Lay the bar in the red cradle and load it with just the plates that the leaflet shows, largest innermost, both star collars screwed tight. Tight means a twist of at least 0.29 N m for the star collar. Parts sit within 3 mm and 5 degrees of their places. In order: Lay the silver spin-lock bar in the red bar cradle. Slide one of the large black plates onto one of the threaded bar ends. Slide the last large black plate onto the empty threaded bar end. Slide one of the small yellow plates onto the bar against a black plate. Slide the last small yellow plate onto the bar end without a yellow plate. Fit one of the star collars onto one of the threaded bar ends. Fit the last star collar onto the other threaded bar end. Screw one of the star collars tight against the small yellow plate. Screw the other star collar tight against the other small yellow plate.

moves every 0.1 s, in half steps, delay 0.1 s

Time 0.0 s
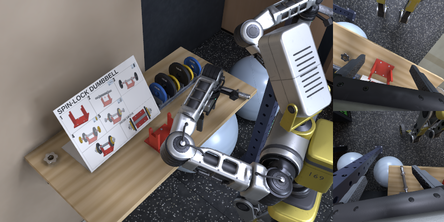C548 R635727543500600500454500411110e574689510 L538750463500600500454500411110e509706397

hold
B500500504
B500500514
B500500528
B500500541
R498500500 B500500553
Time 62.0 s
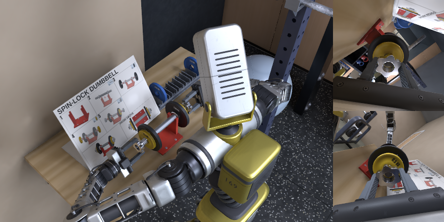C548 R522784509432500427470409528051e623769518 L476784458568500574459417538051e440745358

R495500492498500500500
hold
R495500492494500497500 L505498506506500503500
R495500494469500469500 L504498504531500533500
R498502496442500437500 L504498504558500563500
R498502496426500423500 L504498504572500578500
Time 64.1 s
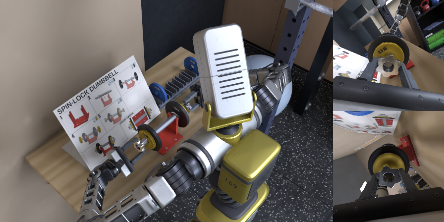C548 R522784508432500427521596481051e621754527 L476784459568500573548576456051e446755353

R502498498471498471500 L502500500529500529500e535552487
R504498500480500482500 L500500498518500518500e529540489
R506498501 L498500496
hold
R506498503
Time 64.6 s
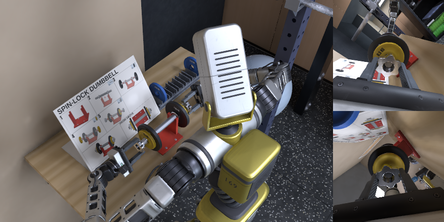C548 R522784508432500427537587466051e621753528 L476784459568500573534589469051e452763351

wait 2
R504500502532498537515 L498500498467500465515
R504500500567500574500 L498500500433500428500
R502500500581500589500 L500500500420500413500
R500500500581500589500e501514494 L500502500419500411500
R500500500581500589500 L498502500419500411500
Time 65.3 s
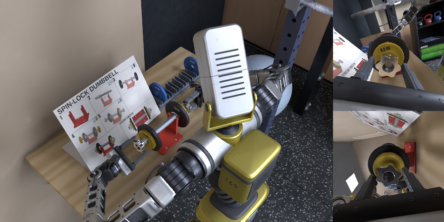C548 R522784508432500427487599512066e622755526 L476784459568500573567539437066e450760351

R500500500581500589500 L498500500417500411500
R500500500581500589500 L500500500418500413500
R500500500580500587500e503514492 L502500500420500413500
R500502500580502587500 L500500500419500411500
R500500500581502589500 L500500500419500411500
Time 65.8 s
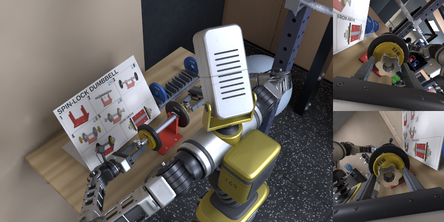C548 R522784508432500427429528565066e623760524 L476784459568500573555434449066e447756353

R500500500581500589500 L500500500420500413500e489480507
R500500500582500587500 L500500500420500413500
R500500500582500587500 L498500500419500411500
R500500500576500583500 L500500500422502417500
R500500500554500559500 L500500500446502443500
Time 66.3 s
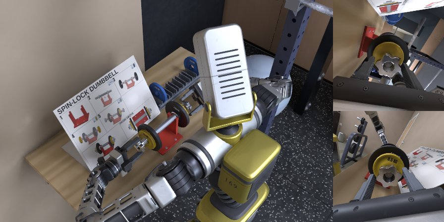C548 R522784508432500427451426545066e623766520 L476784459568499574480404517066e444752354

R500500500525500526460e499520486 L500500500478500476460
R500500498478500478460 L500500500522500524460
R500500498440500435460 L500500500561500567460
R500502498422498415490 L500500500578500585490e506510495
R500502498417498409490 L500500500583500589490
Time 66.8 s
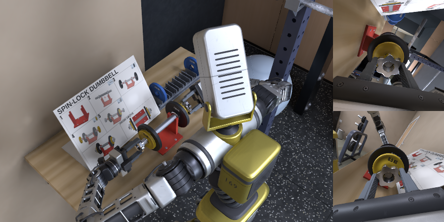C548 R522784508432500427444437553052e623769518 L476784459568500573494400506052e444752354

R500502498417500409490 L500500500583500589490
R500500498417500409500 L502500500583500589500
R500500498417498411500 L502500500582500587500
R500500498419498411500 L500500500582500587500e508512495
R500500498419498411500 L500500500580500587500
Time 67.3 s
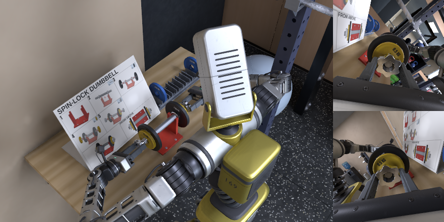C548 R522784508432499427434543561051e623762523 L476784459568500573563449441052e447756353

R500500498417500411500 L500500500581500589500
R500500498417500411500 L500500500583500589500
R500500498420498413500e495478513 L500500500582500587500
R500500498420498413500 L500500500580500587500
R500500498422500417500 L502500502576500583500
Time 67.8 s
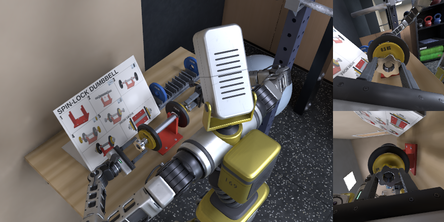C548 R522784508432500427499600500051e622756526 L477784459568500573561555443052e450761352

R500500498444500439500 L500500500554500559500e524534496
R500500498475500474515 L500500500522500524514
R500500498522500524500 L500500500477500474500
R500500498560500565500 L500498500439500433500
R500500500578500585500 L500500500422500415500
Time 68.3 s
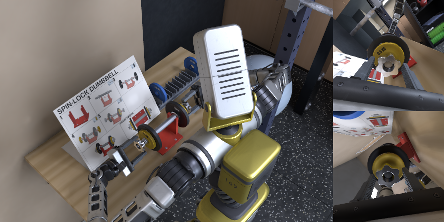C548 R522784507432500427520596482066e621754527 L477784459568500573549575455066e453766351

R500500502581500589500 L500500500420500413500
R500500502581500589500 L500500500420500413500
R500500500581500589500e503514492 L500500500417500411500
R500500500581502589500 L500500500417500411500
R500500500580502587500 L500500500420500413500
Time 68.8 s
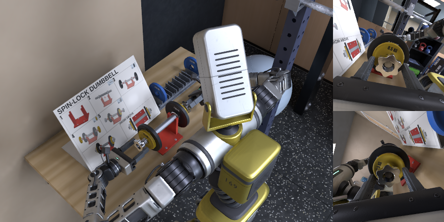C548 R522784508432499427445566551066e622759525 L477784459568500573570473434066e449761352

R500500500580500587500 L500500500420500413500
R500500500581500589500 L500500500419500411500
R500500500581500589500 L500500500419500411500
R500500500580500587500e500524484 L500500500418500413500e487478507
R500500500580500587500 L500500500418500413500
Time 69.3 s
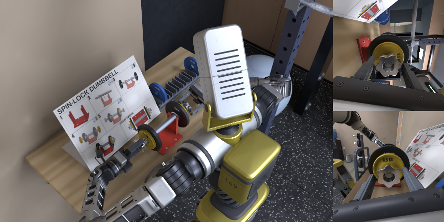C548 R522784508432500427436452560066e623767520 L477784459568500573505400496066e446755354

R500500500576500583500 L500500500424500417500
R500500500554502559500 L500500500448500441500
R500500500522500524460 L500500500478500476460
R500500498477500474460 L500500500523500526460
R500502498439500433460 L500500500561500567460
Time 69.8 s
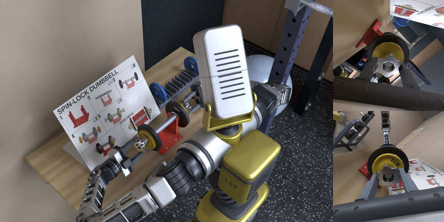C548 R522784508432499427464413534051e623772516 L477784460568500574466411531052e444753354

R500502498422498415490 L500500500578500585490
R500502498417498411490 L500500500583500589490e508512497
R500502498417500409490 L500500500583500589490
R500502498417498409500 L500500500581500589500
R500502498417498411500 L500500500581500589500
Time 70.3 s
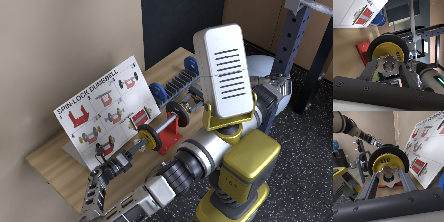C548 R521784508432500427427512568051e623763522 L477784460568500573547424456052e447757353

R500502498417498411500 L500500500583500589500
R500502498417498411500 L500500500582500587500
R502502498417498411500 L500500500580500587500e512518495
R502502496415498412500 L500500500580500587500
R502500496415498412500 L500500500583500589500
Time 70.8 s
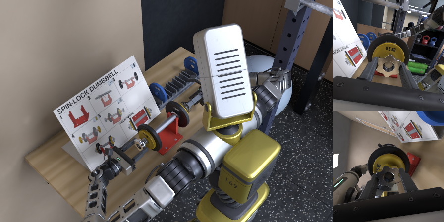C548 R521784507432500427477595522051e622758525 L477784460568500573571525434052e451763352

R502500496415498412500 L500500500583500589500
R502500498420498417500 L500500500576500583500
R502500498444500441500 L500500500554500557500e522528498
R502500498469500471500 L500500500529500529500
R502500498487500489500 L500500500511500511500e512514499
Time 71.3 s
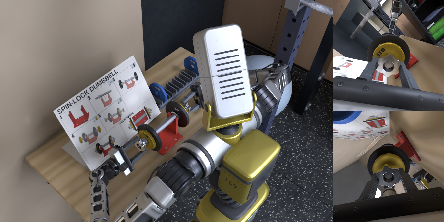C548 R521784507432500427534589469051e621755527 L477784460568500573536587467052e456769351

hold
hold
R502500498532500537515 L500500500466500463514
R502500498565500574500 L500500500433500426500
R502500498579500589500e501512494 L500500500420500413500
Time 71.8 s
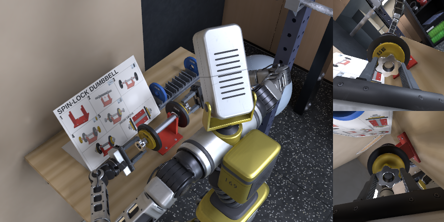C548 R521785507432500427520596481066e621755527 L477784460568500573549575455065e456770351

R500498500581500589500 L500500500420500413500
R498498500581500589500 L500498500419500411500
R500500500581500589500 L500498500417500411500
R500500500581502589500 L500500500418500413500
R500500500581502589500 L500500500420500413500e482474506
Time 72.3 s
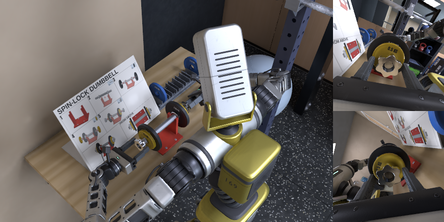C548 R521784507432499426445566550066e622760524 L477784460568500573571473435066e451763352

R500500500580500587500 L500500498420500413500
R500502500580500587500 L498500500419500411500
R500502500581500589500e500524484 L500500500419500411500
R500500500581502589500 L500500500420500413500
R500500500581502589500 L500500500420500413500
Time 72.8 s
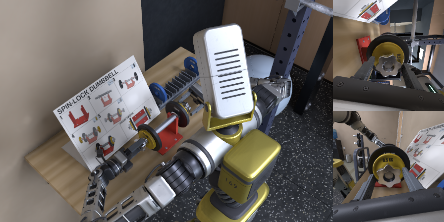C548 R521785507432499427432461563066e623766520 L477784460568499573512402488066e447758353

R500500498576500583500 L500500500422500417500
R498500500554500557500 L500500500444502439500
R500500500524500524460 L500500500473500470460
R500500500478500476460 L500500500520500522460
R500500500439500433460 L500500500561500567460
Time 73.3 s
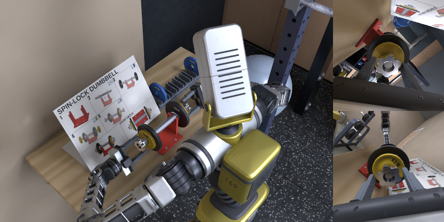C548 R521784507432500427465413533053e622773515 L477784460568500574464413533052e445755354

R500500498421500413490e503462528 L500500500578500585490e506510497
R500500498417500411490 L500500500581500589490
R500500498417498411490 L500500500581500589490
R500500498417498411500 L500500500581500589500
R500500498417498411500 L500500500580500587500
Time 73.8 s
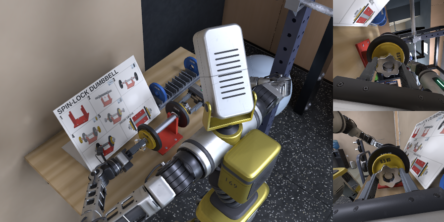C548 R521784507432500427427501568052e623765521 L477784460568500573539415464051e447758353

R500500498417498411500 L500500500582500587500
R500500498419498411500 L500500500583500589500
R500500498420498413500 L500500500583500589500e514520497
R500500498420500413500 L500500500582500587500
R500500498419500411500 L500500500580500587500
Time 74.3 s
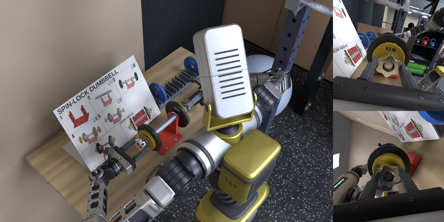C548 R521784507432500427469591529051e622759525 L477784460568500573573511432051e451764352

R500500498417500411500 L500500500580500587500
R500500498422498417500 L500500500578500583500
R500500498446498443500 L500500500558500561500
R500500500478500476515 L500500500527500528515
R500500500522500524500e500496502 L500500500480500478500
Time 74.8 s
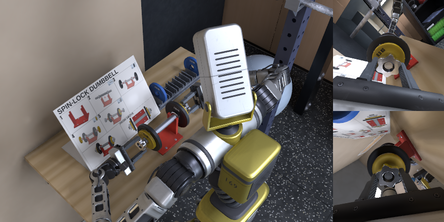C548 R521784507432499427533589469051e621756527 L478784460568500573537586465051e457772351

R500500500560500565500 L500500500440500435500
R500500500578502585500 L500500500422500415500
R500500500581502589500 L500500500419498411500
R500500500583500589500 L500500500420500413500
R500500500582500587500 L500498500420500413500
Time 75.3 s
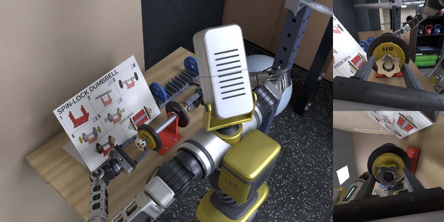C548 R521784506432499427471592526066e622758526 L478784460568500573572517433066e453767351

R500500500580500587500 L500500500419500411500
R500500500581500589500 L500500500419500411500
R500500500581500589500 L500500500418500413500e480472506
R500500500581500589500e501522486 L500500500418500413500
R500500500581500589500 L500500500419500411500
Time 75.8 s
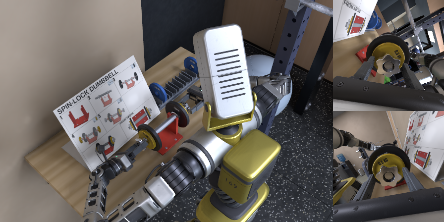C548 R521784506432500427427494568066e622765521 L478784461568500573536413467066e448759353

R500500500580500587500 L500500500419500411500
R500500500580502587500 L500500500420500413500
R500500500576500583500e498530478 L500500500424500417500
R500500498554500557500 L500500500444500439500
R498500500522500524460 L498500500473500472460
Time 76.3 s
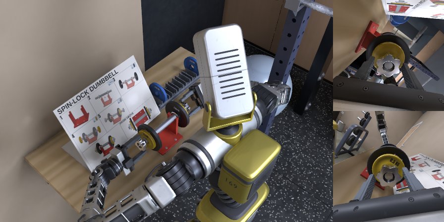C548 R521784507432500427461415536066e622771516 L478784461568499574468410529066e446756354

R500500500476500476460 L500500500520502522460
R500500500437500434460 L500500500560500565460
R500500498422498415490 L502500500578500585500
R500500498419498411490e500464526 L502500500581500589500e508512495
R500502498419498411490 L500500500580500587460
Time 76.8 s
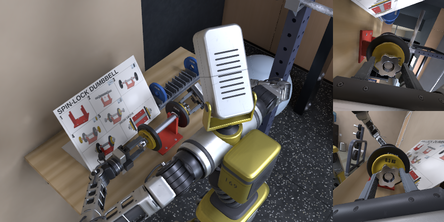C548 R520784506432499427434458562051e622769518 L478784461568500573508401493057e447757354

R500502498419500411500 L500500500582500587490
R500500498417500411500 L500500502583500589490
R500500498417498411500 L500500500582500587490
R500500498419498411500 L500498500582500587500
R500500498420498413500 L500498500580500587500e516522497
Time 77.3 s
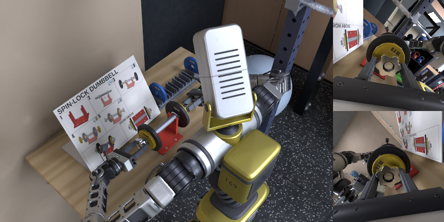C548 R520784506432500427444564552051e622761524 L478784461568500573569467436057e450763352

R502500498418498413500 L500498500580500587500
R502500498417498411500 L500498500583500589500
R502500498418498413500 L500498500583500589500e522528500
R502500498422498419500 L500498500578500583500
R502500498444498443500 L500500500556500559500
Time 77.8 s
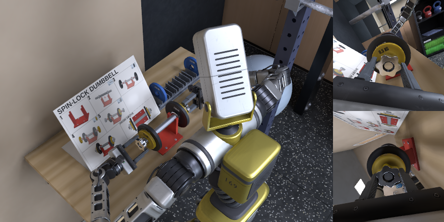C548 R520784506432500427517597484051e621756527 L478784461568500573552570452057e456770351

R502500500471498471500 L500500500533500535500
R502500500489500489500 L500500500515500515500
L500500500504500504500
hold
hold
R502500500534500537515 L500500498466500463510
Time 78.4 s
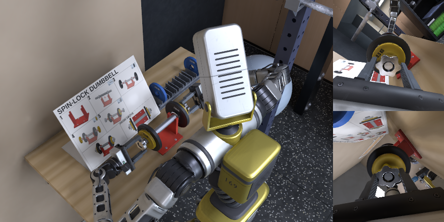C548 R520784506432500427537586466051e621755527 L478784461568500573533589469057e458773352

R502500500567500574500 L500500498433500426500e474468498
R502500500581500589500e503512494 L500498500420500413500
R500500502581500589500 L500500500419500411500
R500500500581500589500 L500500500419500411500
R500500500583500589500 L500500500420500413500
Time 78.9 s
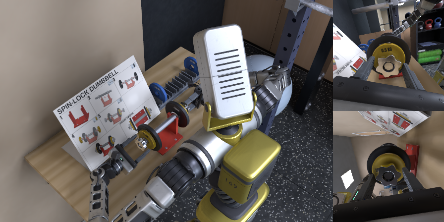C548 R520784506432500427480596518066e621758526 L478784461568500573570528435067e453767352

R500500500583500589500 L500500500420500413500
R500500500581500589500 L500500500419500411500
R500500500581500589500e503520486 L500500500419500411500
R500500500581502589500 L500500500418502413500
R500500500581502589500 L500500500418502413500
